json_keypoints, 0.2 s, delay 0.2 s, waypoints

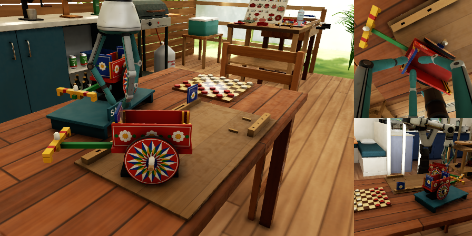R 537 -20 185, -1 3 -100, -77 -64 -2, 25, tips 0 -19 200, 17 10 199, -16 9 200. Base. Camera 75 372 410, 56 -72 -41, -78 -62 2
{"arm": {"points": [537.8, -24.1, 305.0, 554.2, -5.7, 185.4, 519.7, -34.4, 184.7], "thumb": [0.0, -18.9, 199.8], "index": [16.6, 9.8, 199.4], "middle": [-16.0, 9.2, 199.7]}, "base": [0.0, 0.0, 0.000]}

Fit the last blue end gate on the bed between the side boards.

{"arm": {"points": [566.3, -125.8, 317.4, 585.2, -111.1, 197.6, 546.0, -133.5, 197.2], "thumb": [0.0, -18.8, 199.9], "index": [16.9, 9.9, 199.4], "middle": [-15.7, 9.1, 199.5]}, "base": [0.0, 0.4, 0.000]}
